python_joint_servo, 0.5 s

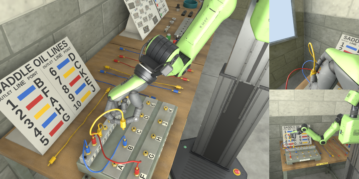R joints 21 18 112 -92 66, 587 -281 265, 39 26 -88, 55 -83 0, 3, tips 18 34 106, 18 58 108, 6 45 63, -10 42 56. Torso joints 868. Base. Camera 887 -75 706, -66 -38 -65, -52 86 3
arm.servo_j([0.373, 0.318, 1.955, -1.608, 1.150])
arm.gripper.move(0.003)
arm.move_thumb(0.018, 0.034, 0.106)
arm.move_index(0.018, 0.058, 0.108)
arm.move_middle(0.006, 0.045, 0.063)
arm.move_ring(-0.010, 0.042, 0.056)
torso.move(0.868)
base.move(0.000, 0.000, 0.000)

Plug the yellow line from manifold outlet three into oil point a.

arm.servo_j([0.170, 0.294, 1.696, -1.137, 1.143])
arm.gripper.move(0.000)
arm.move_thumb(0.020, 0.050, 0.096)
arm.move_index(0.022, 0.041, 0.096)
